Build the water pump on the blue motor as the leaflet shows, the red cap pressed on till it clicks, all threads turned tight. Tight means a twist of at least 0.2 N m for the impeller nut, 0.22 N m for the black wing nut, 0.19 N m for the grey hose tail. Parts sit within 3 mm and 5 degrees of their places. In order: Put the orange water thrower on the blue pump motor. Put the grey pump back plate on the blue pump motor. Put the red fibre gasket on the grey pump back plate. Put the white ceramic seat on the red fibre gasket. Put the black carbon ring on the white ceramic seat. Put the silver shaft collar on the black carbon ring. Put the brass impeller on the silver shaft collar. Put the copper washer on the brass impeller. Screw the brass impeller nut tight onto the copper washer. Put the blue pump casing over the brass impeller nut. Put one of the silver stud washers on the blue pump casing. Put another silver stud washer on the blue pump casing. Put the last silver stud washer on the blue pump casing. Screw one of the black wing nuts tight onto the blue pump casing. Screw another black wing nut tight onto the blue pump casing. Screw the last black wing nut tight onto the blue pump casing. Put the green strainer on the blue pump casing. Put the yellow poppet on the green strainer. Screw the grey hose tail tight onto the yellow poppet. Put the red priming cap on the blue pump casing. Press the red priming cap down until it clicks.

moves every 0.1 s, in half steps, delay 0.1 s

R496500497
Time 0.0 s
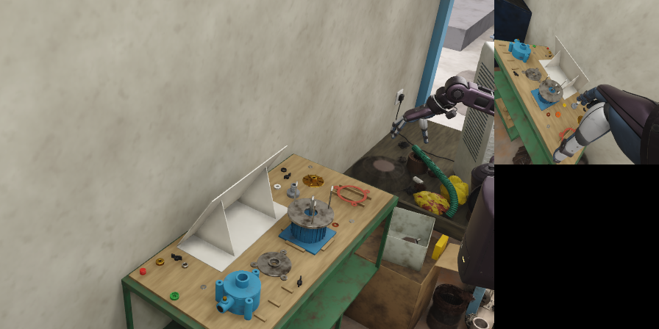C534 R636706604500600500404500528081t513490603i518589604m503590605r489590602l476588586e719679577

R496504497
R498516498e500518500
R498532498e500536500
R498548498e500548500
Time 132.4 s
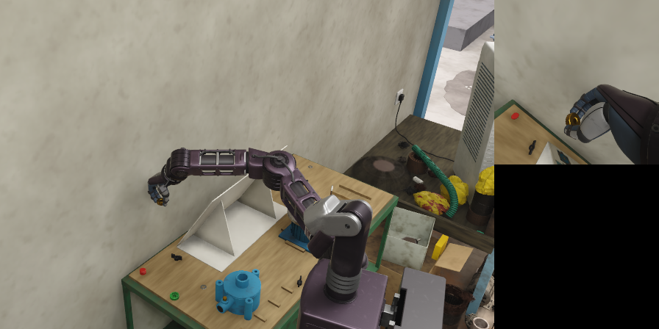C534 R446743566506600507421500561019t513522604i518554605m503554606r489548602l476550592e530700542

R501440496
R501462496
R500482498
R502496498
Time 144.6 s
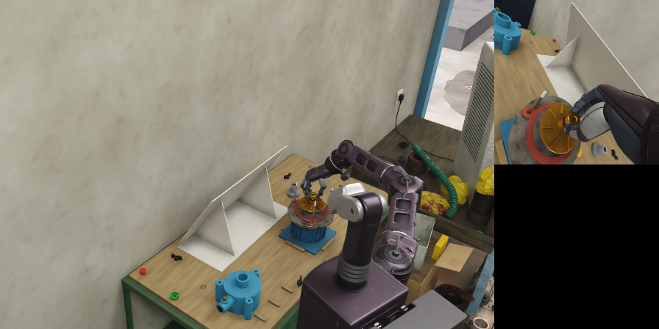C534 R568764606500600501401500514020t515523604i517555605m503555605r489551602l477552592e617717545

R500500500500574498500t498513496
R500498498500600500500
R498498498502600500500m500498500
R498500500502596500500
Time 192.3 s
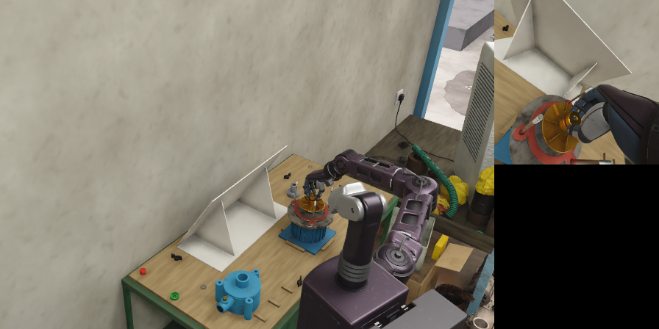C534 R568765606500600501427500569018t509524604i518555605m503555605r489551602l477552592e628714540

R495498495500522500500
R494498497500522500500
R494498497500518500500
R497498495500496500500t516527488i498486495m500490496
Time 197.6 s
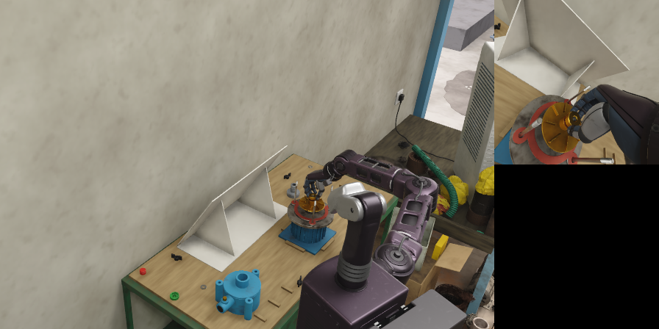C534 R568765606500600500432500573017t508525604i518555605m503554606r489548603l476550592e628715540

R498498498500530498500e498488500
R498498498500530498500
R498498498500526500500t513525489
R498498498500520500500
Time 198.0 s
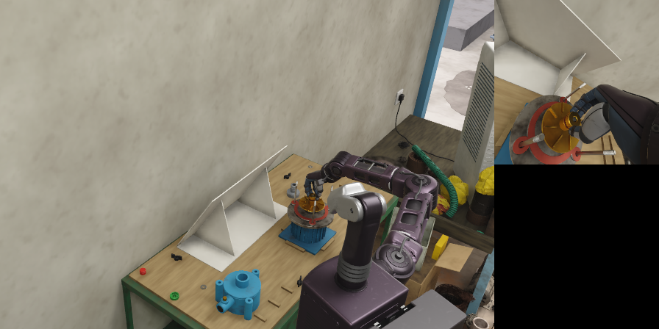C534 R567765606500600500448500585017t505525603i518554605m504555606r489548603l476550592e628713540

R498496498500514500500t516526489m500489495
R498498498500500500500
Rt518526489
R499498496
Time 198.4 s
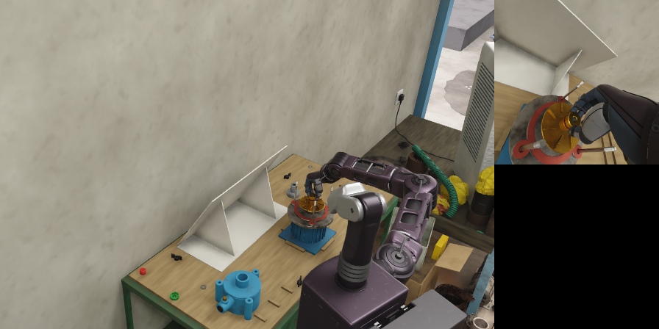C534 R567765606500600500452500587017t506525603i518554605m503554605r489548603l476550592e627713540

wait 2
R497496495t514523491i498487495m500492497
Rt507510498i499494498m500497499
R495494495t500499500i500501500m500501500r500501500l500501500
R497492495t500497500i500502500m501504500r500503500l500503500
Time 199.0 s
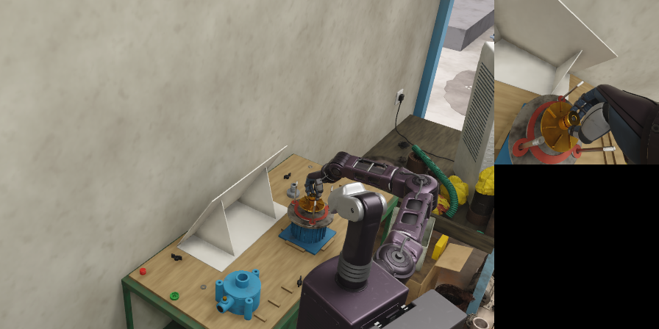C534 R568765606500600500451500587018t507524603i519556605m502553605r489548603l476550592e628713540

R497484495t501495500i500504500m501505500r500505500l500505500
R497476495t503492500i499508500m501508500r500514500l500512500
R498472498t505492501i499505500m500507500l500512500
R500472498t504496501i499502500m500504500
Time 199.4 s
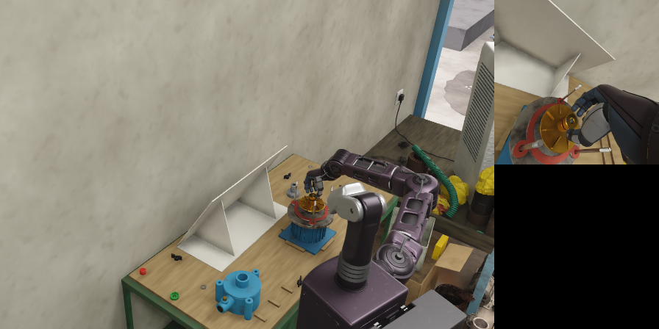C534 R567762606500600500452500588032t508517604i518563606m503561605r489558603l476559592e628712540

R500480498t503500501
Rm500499500l501501500
hold
hold
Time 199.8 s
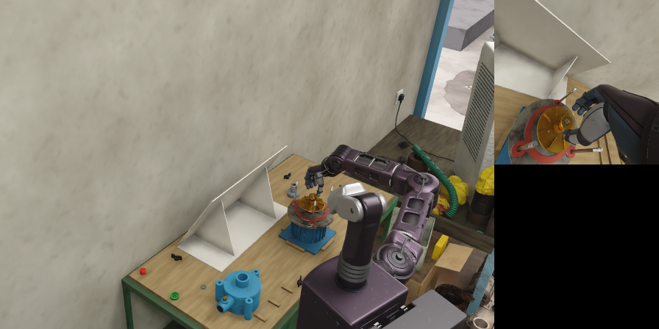C534 R567759606500600500452500588034t512516605i518563605m503563605r489563603l477565592e628711540

hold
Rt500497500i500504501m500502500r500499499
Rt500489501i501512501m500508501r501488494l501495500
Rt500480500i502520500m501518501r502474480l503481492
Rt501478498i502520498m502522500r502473465l505469475
Rt501484498i501514498m502518499r503485463l504476465
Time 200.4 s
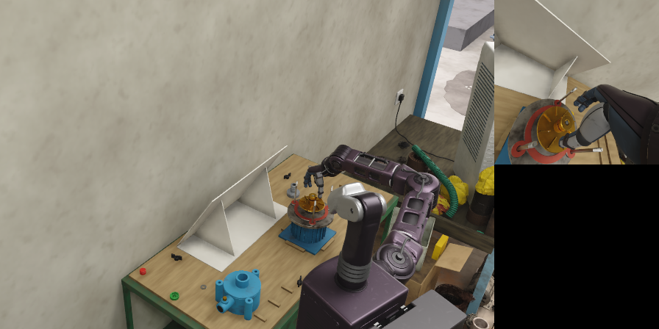C534 R567759606500600500452500588064t512501605i519580606m504576607r489542588l478549587e628711540

Rr501497477l503489471
Rr500500492l501499484
Rr500500498
R498494498t500509502i500495501m500495500r500500497l500501496
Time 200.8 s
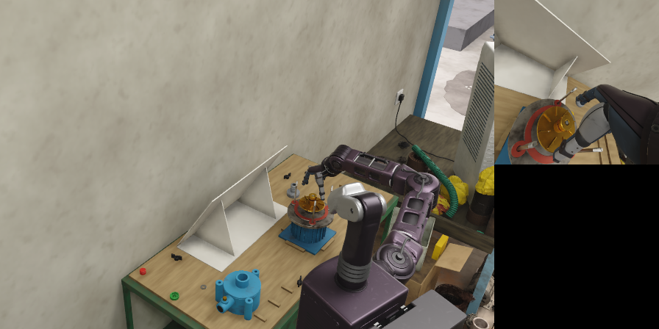C534 R567759606500600500452500588081t513490603i520588605m505589605r492534559l482532553e628711540

R494474497t500516502i500488501m500488500
R485456493t500515501m500489500l500500499
R452458483t500510500m500489500
R418476470t499501499i501494499m500495500
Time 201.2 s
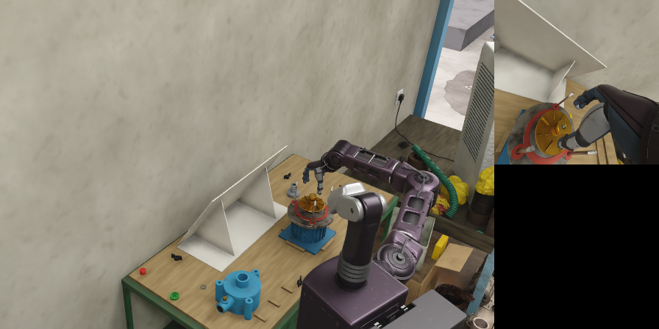C534 R566754606500600500452500588059t513505605i519576606m505578605r492534556l482533550e627710540

R396500460t499502500i500498500m500495500e447482521
R393520449i500497500m500496500e445486520
R400532438500502500500t500504500i500501500m500498500e446492518
R411536430500506500500t501512499i500496500m500496499r500500498l500501498e448500517
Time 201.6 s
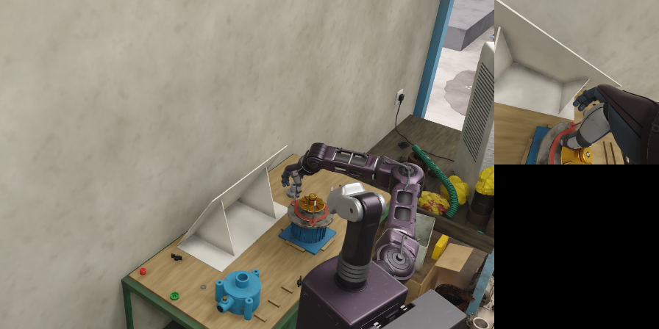C534 R546754597500600500452500588052t512507605i520572606m505571606r492534556l482533550e618707544

R419534424500516500500t501502500i500500499r500500499l500501500e442498516
R424534419500528500500t500497500i500499500m500501500e436498514
R432532416500536500500m500502501r500500501l500500501e431494511
R438530409500540502500e417482507
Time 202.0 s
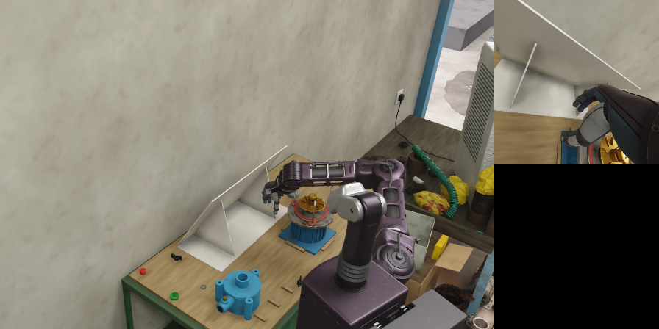C534 R530762582501600500464500593048t513510605i520571606m505570605r492534555l482533550e606706547

R445528402500542500500e403460498
R450528397500542500500e388448487
R455528392500542500500e382446476
R460528389500540500500e377450463
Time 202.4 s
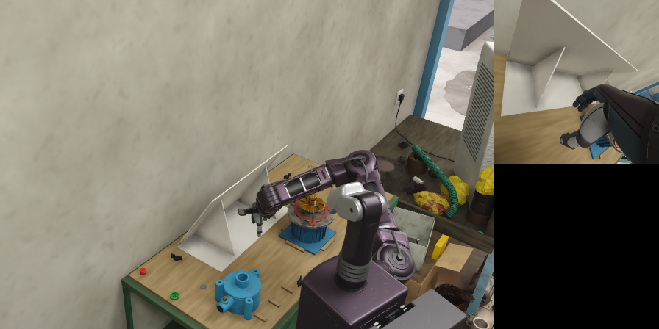C534 R519768563500600500491500600050t513509605i520571606m505571606r492534555l482533550e587700547

R464526389500538500500e377452450
R469524392500536500500e383458441
R474522399500534500500e390466435
R477518414500528500500e413482443
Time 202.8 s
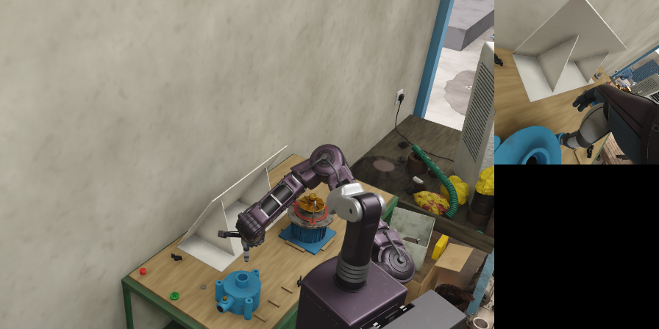C534 R512774542500600500517500599050t513509605i520571606m505571606r492534555l482533550e562690537

R482514434500522500500e434490451
R487510451500516500500e452492461
R493506472e474492475
hold
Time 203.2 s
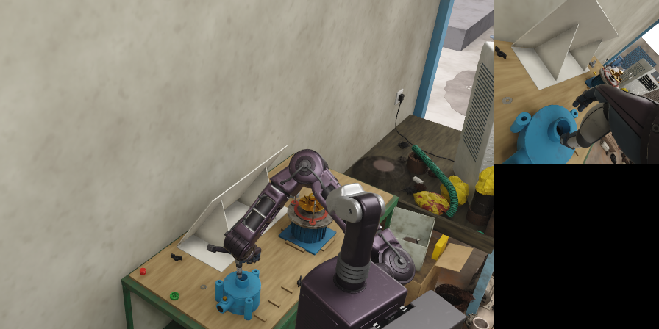C534 R509776530500600501531499595050t513509605i520571606m505571606r492534555l482533550e547687527

R500500498498500500500
hold
hold
R501522494
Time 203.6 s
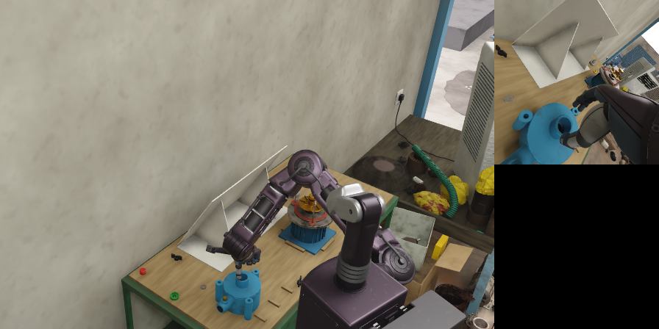C534 R509777529500600500531500595050t513509605i520571606m505571606r492534555l482533550e546687526

R503542493
R503550494
R502540498
R500526498e496526509
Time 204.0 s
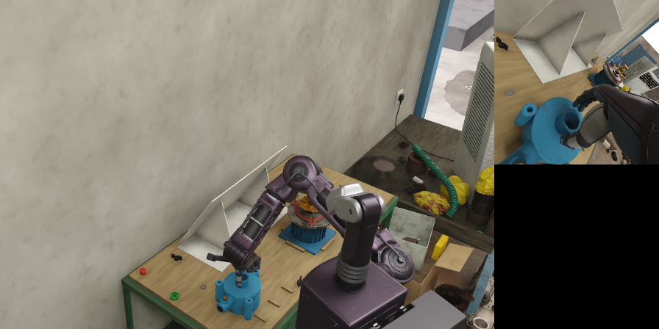C534 R509784528500600500531500595050t513509605i520571606m505571606r492534555l482533550e544692526

R500512498t500505500i500497500m500495500
hold
R500502498t500505500i500496500m500494500
Rt500504500i500495500m500494500
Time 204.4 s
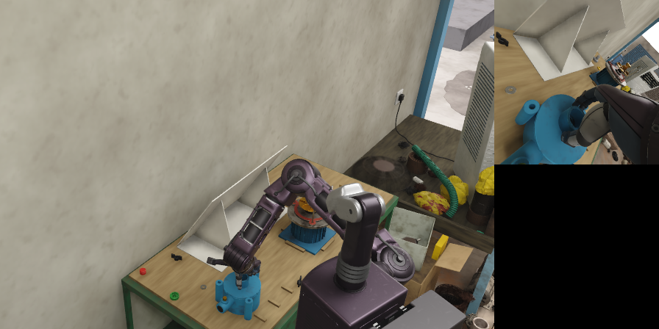C534 R509787529500600500531500595043t513512605i520568606m505567606r492534555l482533550e543695528

Rt500504500i500494500m500494500
Rt500499500i500494500m500494500
Ri500493499m500499499
Rt500502499i500498499m500498499
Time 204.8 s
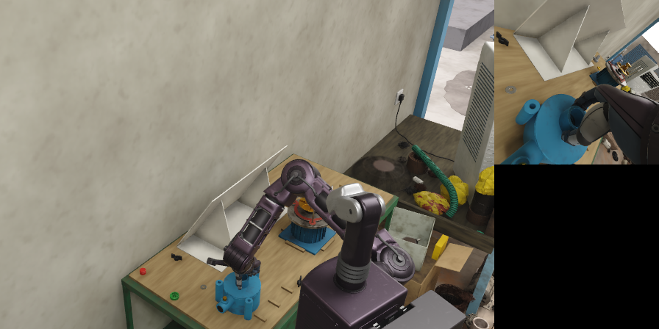C534 R509787529500600500531500595036t513513605i520562606m505561606r492534555l482533550e543695527

Rt501518496i499493498m500492497r500500499l501500499
Rt503531491i499487497m500486495r500500497l500500498
Ri499486497l501500498
Rm499485495r500500498l501500498
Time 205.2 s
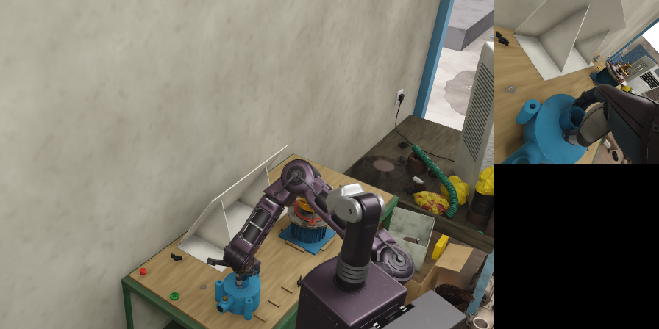C534 R509787529500600500531500595032t513515604i520561605m506560605r492534554l482533549e543695528

Rt502529491i498485496r500500498l501500498
Rt502532489i497483495m499484494r500500498l500500498
Rt503533489m500484494r500500498l500500498
Rt503534488r500500498l500500498
Ri498482495r500500498
Rt503535487m500483494r500501498l500500498
Rt503536486i497482494m500483493
R500498498t503538485i497481494m500482493l500501499
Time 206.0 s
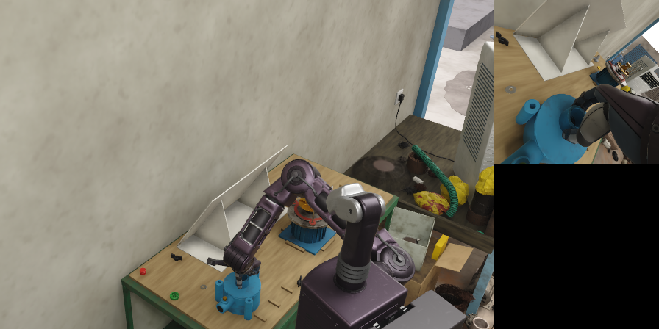C534 R509787529500600500531500595031t513516604i521560605m504559605r492534549l482533544e543695527

Rr499501499
R502498498
Rm500482492l500501499
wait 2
R504474501
R509448508500496500500
R521424526502484502500
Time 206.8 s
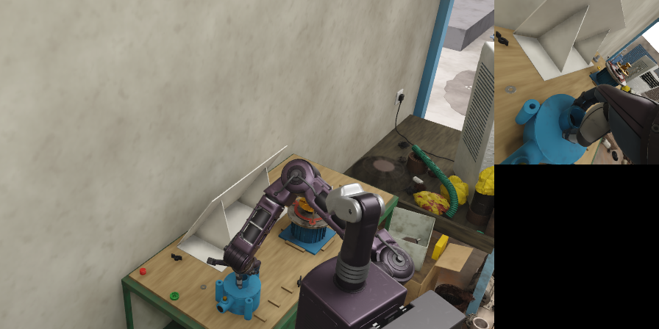C534 R510786529501600500531500595031t513516604i521560605m504559605r491535547l482535543e544695528

R537408544500472502500
R548410558500464500500e605430524
R553420567500460500500e618440522
R553432567500458500500e621458519
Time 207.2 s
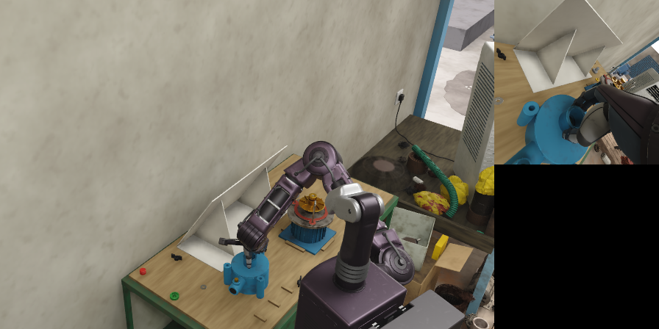C534 R516771537500600500515500599031t513516604i521560605m504559605r491535547l482535543e559682532

R551434566500458500500e636478524
R553432567500458500500e653510531
R553434565500458500500e657538530
R552430569500458500500e653554521
